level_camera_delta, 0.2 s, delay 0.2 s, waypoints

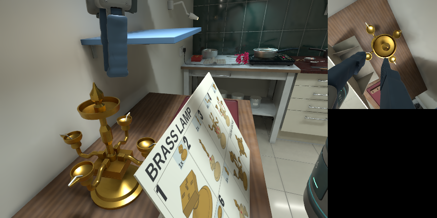R -108 77 359, -15 99 2, -40 -8 91, 42. Base. Camera 412, -2 45 89, 100 5 0

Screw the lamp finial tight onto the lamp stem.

R536492496501500511500 B500501500
